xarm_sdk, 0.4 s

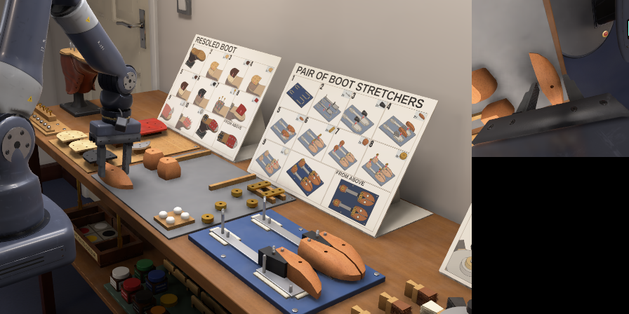R 358 124 30, -10 0 -99, -99 6 10, 50. Base. Camera -248 -1079 577, 59 72 -36, 78 -63 2
arm.set_servo_cartesian([357.9, 124.0, 29.7, 174.0, -0.1, -93.3])
arm.set_gripper_position(389)
base.move(0.0, 0.0, 0.0)

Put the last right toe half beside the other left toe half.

arm.set_servo_cartesian([358.3, 123.8, 29.7, 173.9, -0.2, -93.3])
arm.set_gripper_position(0)
